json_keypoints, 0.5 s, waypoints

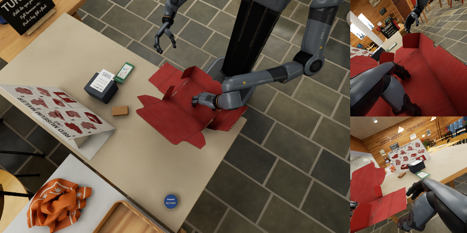R 372 -281 857, 42 77 -48, 88 -48 0, 62, tips 17 8 124, 27 86 125, 6 86 125, -16 87 121. L 512 70 819, 2 -1 -100, -12 99 -2, 80, tips 17 0 123, 28 -92 125, 6 -101 125, -17 -93 121. Base. Camera 930 245 1821, -26 -24 -93, -61 79 -4
{"right": {"points": [321.1, -373.8, 913.6, 336.1, -261.6, 856.5, 407.7, -301.0, 856.5], "thumb": [16.8, 7.7, 123.5], "index": [27.1, 85.8, 124.7], "middle": [5.6, 86.1, 124.7], "ring": [-16.1, 86.6, 121.3]}, "left": {"points": [510.5, 71.3, 938.6, 506.6, 119.1, 817.8, 518.3, 20.0, 819.5], "thumb": [16.8, -0.2, 123.3], "index": [27.7, -92.3, 124.5], "middle": [5.6, -100.8, 125.4], "ring": [-16.7, -92.7, 121.0]}, "base": [0.0, 0.0, 0.000]}

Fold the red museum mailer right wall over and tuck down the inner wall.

{"right": {"points": [316.0, -372.8, 867.1, 331.7, -260.0, 811.4, 403.2, -300.0, 810.9], "thumb": [16.9, 7.5, 123.5], "index": [26.7, 86.0, 124.7], "middle": [5.6, 86.3, 124.7], "ring": [-16.2, 86.8, 121.3]}, "left": {"points": [510.6, 71.4, 937.1, 506.8, 117.5, 816.5, 517.8, 22.8, 817.6], "thumb": [17.0, -1.1, 123.3], "index": [27.7, -92.8, 124.6], "middle": [5.6, -92.8, 124.3], "ring": [-17.1, -92.9, 121.0]}, "base": [0.1, 0.0, 0.000]}
